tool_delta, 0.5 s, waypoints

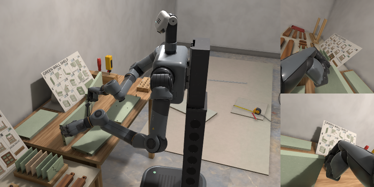R -333 965 1652, -45 89 2, -63 -33 70, 0, tips 24 43 81, 23 47 124, 6 44 75, -13 40 67. L -437 972 1372, -80 44 41, 47 5 88, 0, tips 23 -44 81, 24 -50 125, 6 -44 75, -13 -40 67. Base. Camera 1092, -1 48 88, 100 1 0

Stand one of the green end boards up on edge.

R500486496501500499500t500501500i499495498m500500501r500500500 L496508491498501501500t500500500i498520491m500500500r500500500 B500500500
